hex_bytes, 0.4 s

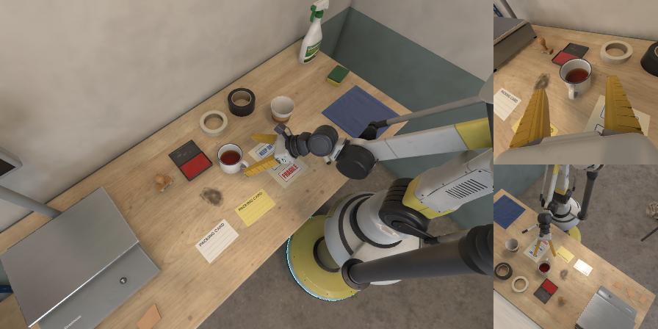R 5 741 414, -79 60 16, 20 0 98, 111. Camera 842, 0 89 45, 100 0 0

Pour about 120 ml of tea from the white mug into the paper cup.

7B883CAF07D57FC817001
